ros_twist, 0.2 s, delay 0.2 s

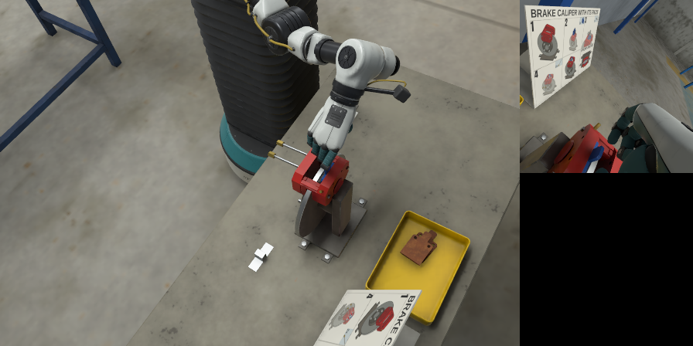R 572 -533 1061, -10 -7 -99, 10 -99 6, 18, tips 17 24 107, 17 70 108, 6 43 74, -10 40 66, -21 39 60. Base. Camera 853 -1031 1950, -38 37 -85, 82 55 -13

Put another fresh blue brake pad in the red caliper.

twist: {linear: {x: -0.003, y: 0.068, z: -0.013}, angular: {x: -0.16, y: 0.03, z: 0.70}}
gripper: {position: 0.018}
thumb: {thumb_x: 0.000, thumb_y: 0.000, thumb_z: 0.000}
index: {index_x: 0.000, index_y: 0.000, index_z: 0.000}
middle: {middle_x: 0.000, middle_y: 0.000, middle_z: 0.000}
ring: {ring_x: 0.000, ring_y: 0.000, ring_z: 0.000}
little: {little_x: 0.000, little_y: 0.000, little_z: 0.000}
cmd_vel: {linear: {x: 0.000, y: 0.000}, angular: {z: 0.00}}
